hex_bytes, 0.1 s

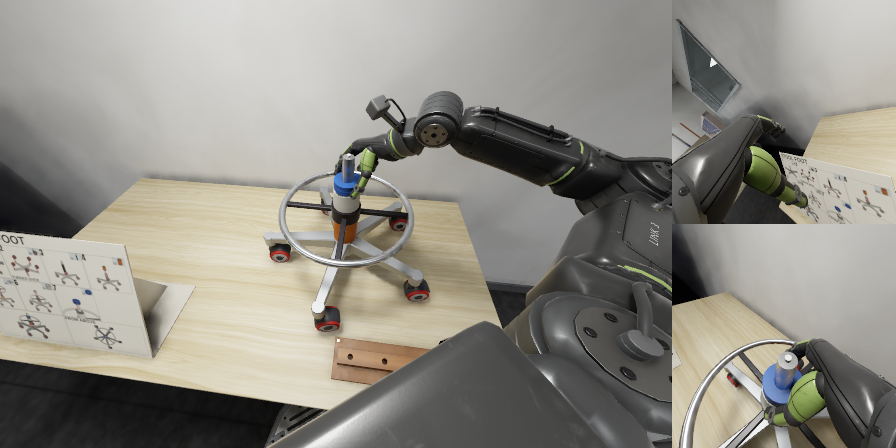R 26 320 419, -45 87 -18, -33 2 94, 74, tips 15 3 124, 24 91 126, 6 93 126, -10 42 58, -22 41 53. L -516 169 185, -25 91 34, 54 42 -73, 96, tips 15 8 124, 24 -102 125, 7 -102 125, -10 -40 66, -22 -39 60. Base. Head -25 48. Camera 631, 0 74 67, 100 0 0

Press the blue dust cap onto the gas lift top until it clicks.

8008008008008008003698008218088007F28028017E18018018028148057F781180080080080080080001A800800800800800800800800800800800800800800800800800800800800
